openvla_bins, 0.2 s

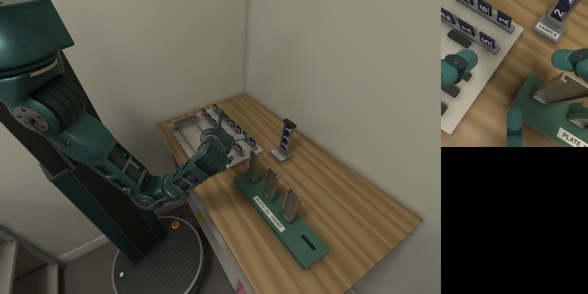R 44 -9 743, 49 4 87, 65 65 -39, 82, tips 0 -49 152, 43 25 152, -42 24 152. Base. Camera 1551, -5 -72 -69

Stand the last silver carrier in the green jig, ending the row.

109 103 149 117 111 137 142 128 128 128 128 128 128 128 128 128 128 128 128
